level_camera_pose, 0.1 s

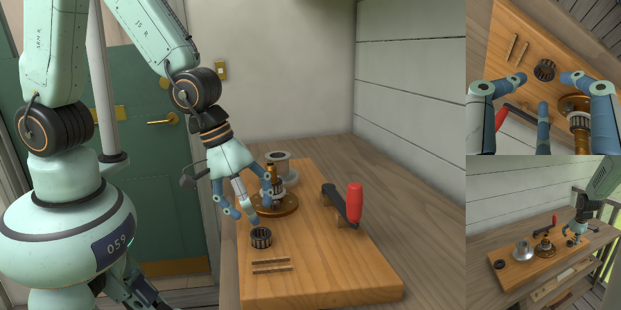R 3 300 493, 30 95 -10, -7 13 99, 55, tips 0 -36 146, 31 18 146, -31 18 147. Camera 414, -4 34 94, 99 11 0
R501575373530595490493513599055t500500500i500500500m500500500

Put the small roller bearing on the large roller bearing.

R501576373530595489493513599055
